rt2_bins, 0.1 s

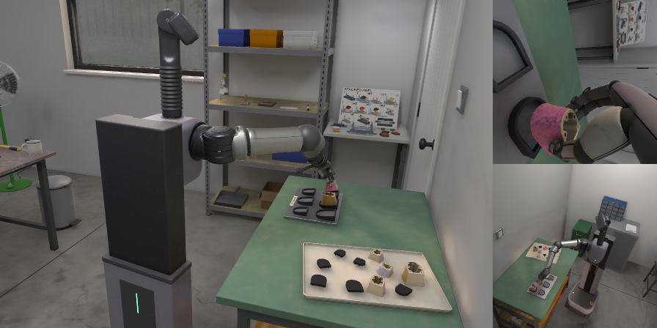R 630 -379 893, 7 -51 -86, 99 14 0, 35, tips 12 13 105, 20 61 105, 5 60 105, -9 35 47. Base. Camera -926 -713 1505, 86 40 -33, 43 -90 2

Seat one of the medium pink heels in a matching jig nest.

0 128 128 128 128 128 128 192 128 128 128 128 128 128 128 128 128 128 128 128 128 128 128
